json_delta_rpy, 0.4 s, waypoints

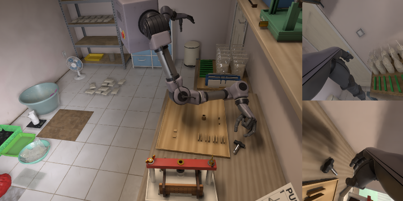R 337 -570 106, -64 -31 -70, 45 -89 -1, 35, tips 14 22 124, 23 72 125, 5 71 125, -11 40 66, -27 38 59. L 499 380 347, 43 0 -90, -90 0 -43, 96, tips 15 12 123, 26 -105 124, 5 -106 125, -16 -106 122, -40 -102 103. Base. Camera -246 -1112 872, 20 77 -61, 95 -31 -8

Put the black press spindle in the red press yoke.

{"right": {"position": {"x": 0.3, "y": -0.3, "z": -21.4}, "rotation": {"roll": 0.2, "pitch": -0.6, "yaw": 0.1}, "grip": 0.37, "thumb": {"thumb_x": 0.1, "thumb_y": 0.1, "thumb_z": 0.0}, "index": {"index_x": -0.1, "index_y": 0.0, "index_z": 0.0}, "ring": {"ring_x": -0.1, "ring_y": 0.0, "ring_z": -0.3}, "little": {"little_x": 0.4, "little_y": 0.0, "little_z": -0.8}}, "left": {"position": {"x": 0.0, "y": -0.2, "z": -0.1}, "rotation": {"roll": 0.1, "pitch": 0.4, "yaw": 0.0}, "thumb": {"thumb_x": 0.0, "thumb_y": -0.1, "thumb_z": 0.0}}, "base": {"forward": -0.4, "left": 0.1, "turn_left": 0.0}}
